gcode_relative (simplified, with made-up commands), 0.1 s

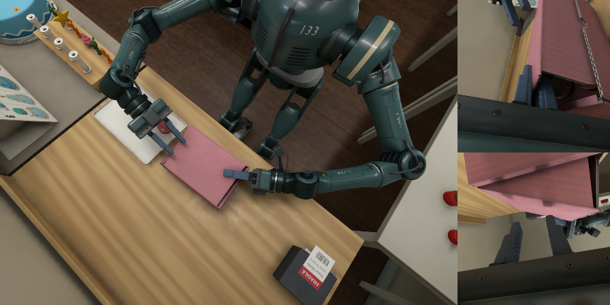R 542 -69 145, 8 85 -53, -100 8 -3, 35. L 512 96 116, 41 -89 -21, -36 5 -93, 7. Base. Camera 626 155 698, -27 -16 -95, -59 81 3

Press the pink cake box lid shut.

T1 G91 G1 X0.3 Y-0.5 Z-4.2
T2 G91 G1 X0.0 Y0.0 Z0.0 A0.0 B0.0 C0.0 S4.6
